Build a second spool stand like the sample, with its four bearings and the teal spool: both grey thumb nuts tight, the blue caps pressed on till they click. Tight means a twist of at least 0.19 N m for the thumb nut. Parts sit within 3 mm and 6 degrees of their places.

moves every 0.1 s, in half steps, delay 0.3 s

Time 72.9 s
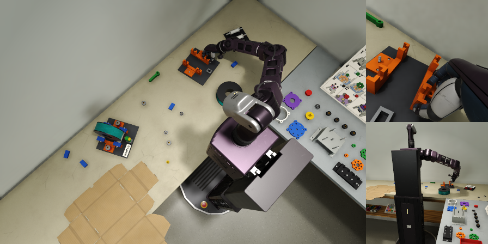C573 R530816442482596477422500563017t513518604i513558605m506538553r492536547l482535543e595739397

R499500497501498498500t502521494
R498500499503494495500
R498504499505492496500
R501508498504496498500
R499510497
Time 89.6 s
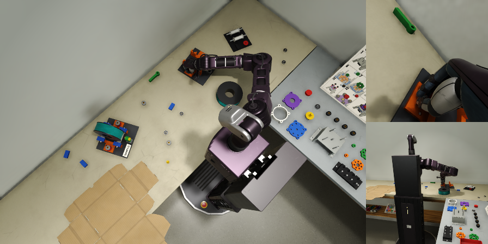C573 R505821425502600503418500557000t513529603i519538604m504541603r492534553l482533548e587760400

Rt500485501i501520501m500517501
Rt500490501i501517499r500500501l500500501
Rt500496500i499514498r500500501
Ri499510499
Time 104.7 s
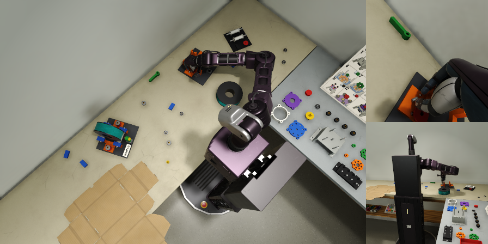C573 R506815425500600500418500557003t513527605i513549606m505536563r491534556l482533550e590757401

R506488502t500487500i499513500
R514472507t499483500i498521500
R522462510t500485500i499518500
R522460510i499510499
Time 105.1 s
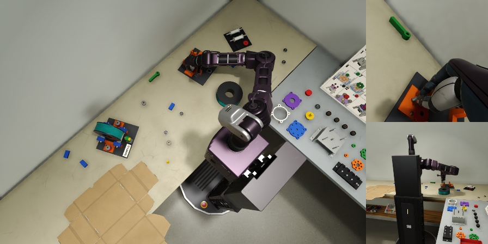C573 R506815425500600500418500557000t513532605i514544606m505536563r491534556l482533550e590757401

R517472507
R508486503
hold
hold
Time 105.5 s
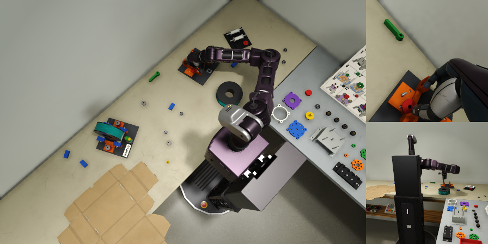C573 R510808428500600500418500557021t513516605i513563606m505536563r491534556l482533550e594753401

hold
Ri500501500
Rt500497500i501505501m500500504
Rt500489501i503513502m499506521
Rt500480500i504521500m499527538
Rt500478499i504518499m499548537
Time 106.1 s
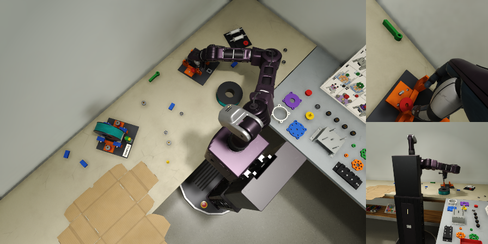C573 R511807428500600500418500557023t513515605i512564605m505536563r491534556l482533550e595752401

Rt500484498i502513497m501548522
Ri504506498m501529505
Rm501513499
hold
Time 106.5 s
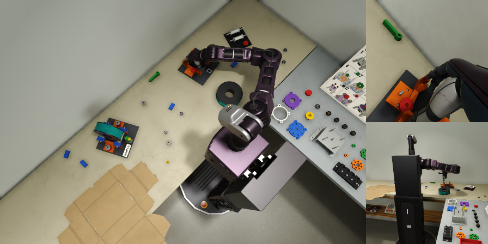C573 R511807428500600500418500557070t513494605i517585606m504568604r491534556l482533550e595752401

hold
hold
hold
hold
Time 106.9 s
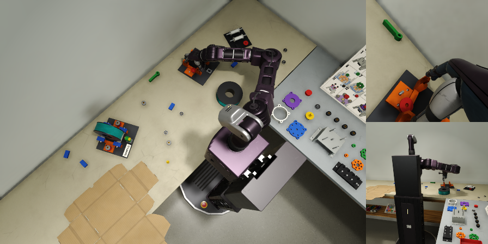C573 R511807428500600500418500557081t513490603i520586605m505590605r491534556l482533550e595752401

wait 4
R496498492500490500500t500511501i500494500m500492500
R494498487500478500500t500516501i500489500m500487500
R493498481500468500500t500515501m500487500
R494498480500462500500t500512500i500490499m500487500
R493498478500460500500t500506500i500489500m500488500
R493498478500462500500t500506500i500495500m500490500
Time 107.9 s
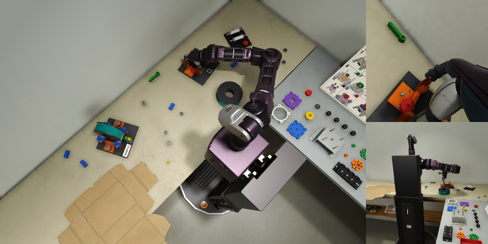C573 R510807427500600500414500551071t513498604i520580606m505583605r491534556l482533550e595751401

R493498478500462500500t500505500i500495500m500495500
R493498478500460500500t500503500i500499500m500499500
R493498478500460500500t500507500i500496500m500498500r500500498l501500498
R493498478500460500500t500501500i500499500m500499500r500500499l501500500
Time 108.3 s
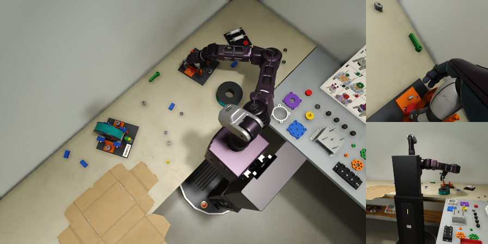C573 R509807423500600500403500526046t513509605i520568605m505568605r491534556l482533550e595751401

R493498478500462500500t500506500i500496500m500496500r500500499l501500499
R493498478500462500500t500499500i500499500m500500501r500500501l500500501
R493498478500462500500
R491498477500460500500t500497500i500501500m500501500
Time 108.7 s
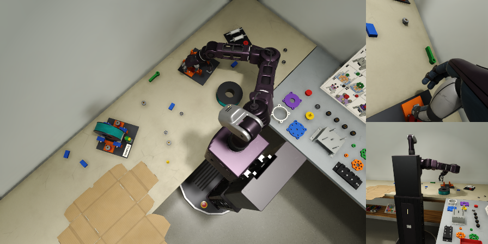C573 R507806419500600500400500497038t513515605i520566605m505565605r491534555l482533549e593751402

R492498480500460500500
R492498480500462500500
R493498478501462498500
R493498478501460498500e472500506
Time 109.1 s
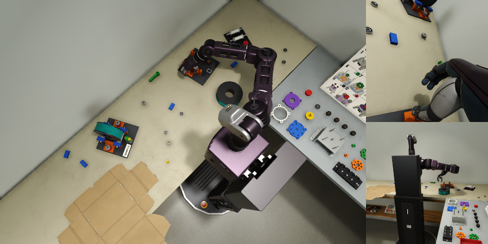C573 R506806415500600500405500470038t513514605i520564605m505565606r491534555l482533550e589753402

R493498478500460500500
R493500478500462500500
R491498477500462500500
R493498478501460498500
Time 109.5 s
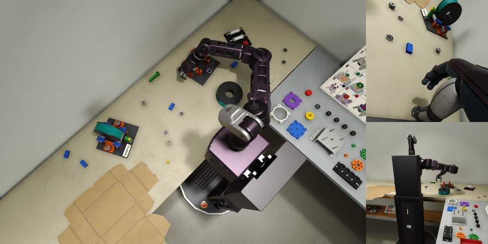C573 R505806411500600500415500448039t513514605i520565605m505565605r491534556l482533550e584754403

R493498478501460498500e465494506
R493498478500462500500e466482508
R493496478500464500500e465474510
R494498480500466500500e467482507
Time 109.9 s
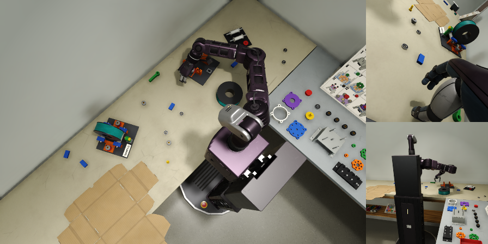C573 R503806407500600500436500423039t513514605i520565605m505565605r491534556l482533550e577755404

R495498482501468498500e471482505
R495498485500474500500e473484504
R497498491500484500500
hold
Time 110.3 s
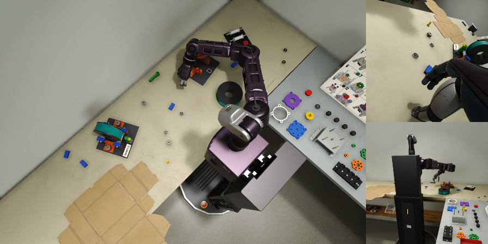C573 R502806403499600500458500409039t513514605i520565605m505565605r491534556l482533550e571751405

hold
B500499500
B504492500
B510479499
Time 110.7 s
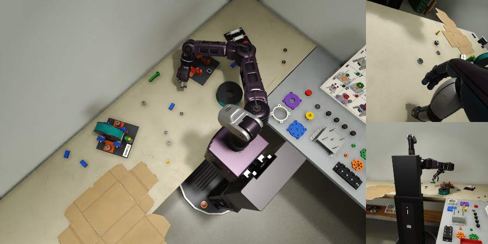C573 R501806401499600500471500404039t513514605i520565605m505565605r491534556l482533550e567749406

B516465499
B520456499
B521454499
B519459499
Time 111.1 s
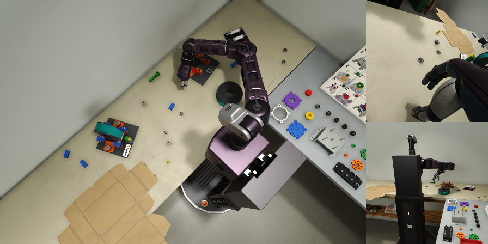C573 R502805404500600501470501405039t513514605i520565605m505565605r491534556l482533550e569749410

B514470499
R496496488501500498500 B507485499
hold
hold
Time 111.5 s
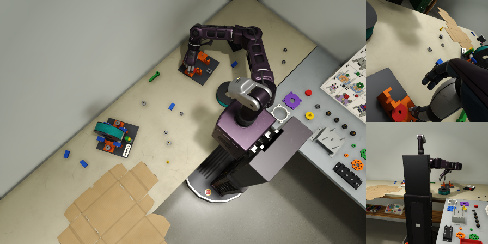C573 R510806425499600500470500405039t513514605i520565605m505565605r491534556l482533550e576749429

hold
hold
hold
hold
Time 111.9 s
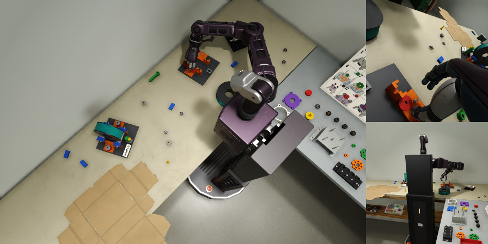C573 R512805428500600500470500405039t513514605i520565605m505565605r491534556l482533550e577749433

hold
R499524494e496500499
R499548494499500502500e491502499
R501558496e487506498
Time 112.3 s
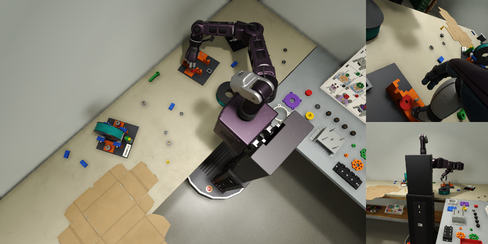C573 R512806428500600500470500405039t513514605i520565605m505565605r491534556l482533550e577749433

R499552497e488514497
R499544497e489518495
R499534497
R499518497
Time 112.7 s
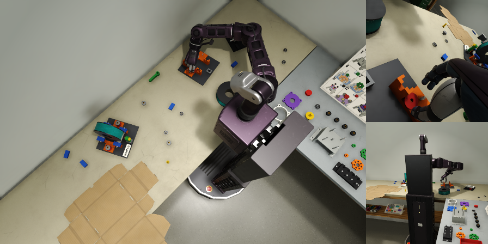C573 R511813428499600499470499405039t513514605i520565605m505565605r491534556l482533550e576750433

hold
hold
hold
Rt500506500i500495500m500495500
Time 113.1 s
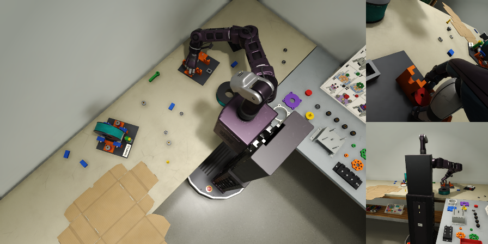C573 R511821428499600499470499405039t513514605i520565605m505565605r491534556l482533550e574753432

hold
Ri500495500m500495500
Rt500505500i500495500m500495500
Rt500504500i500495500m500495500
Rt500502500i500495500m500495500
